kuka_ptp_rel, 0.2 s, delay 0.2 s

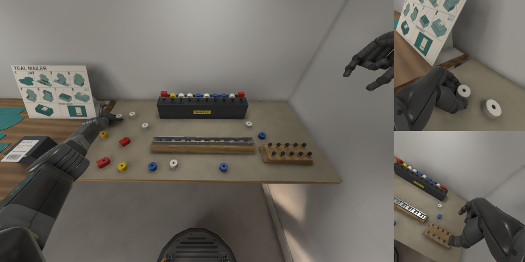R joints 108 76 -66 92 95 -92 20, 439 -423 414, -2 20 -98, 100 4 -2, 39, tips 15 9 124, 15 82 126, 6 44 75, -10 40 66, -21 39 60. L joints 63 30 -57 16 74 -13 53, 735 481 14, 64 -38 -67, -51 -86 0, 20, tips 16 -21 125, 15 -70 126, 6 -43 75, -10 -40 66, -22 -39 60. Torso joints 296. Base. Head 0 45. Camera 92 -1 586, 68 0 -73, 0 -100 0

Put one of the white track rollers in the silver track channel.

R: PTP_REL {A1 -6.55, A2 0.56, A3 -1.49, A4 -0.82, A5 3.21, A6 8.66, A7 -1.93}
R: GRIP(29.5)
R: SET_thumb({thumb_x 0.0, thumb_y 1.4, thumb_z 0.1})
R: SET_index({index_x 0.0, index_y 1.5, index_z 0.4})
R: SET_middle({middle_x 1.0, middle_y 0.1, middle_z 1.2})
L: PTP_REL {A1 0.01, A2 0.67, A3 -0.87, A4 1.30, A5 -1.90, A6 -0.30, A7 2.91}
L: GRIP(2.9)
L: SET_thumb({thumb_x 0.5, thumb_y -10.9, thumb_z -3.3})
L: SET_index({index_x 1.3, index_y 10.4, index_z -3.6})
L: SET_middle({middle_x 0.0, middle_y 0.0, middle_z -2.9})
L: SET_ring({ring_x 0.1, ring_y 0.2, ring_z -3.2})
L: SET_little({little_x 0.8, little_y -0.5, little_z -2.8})
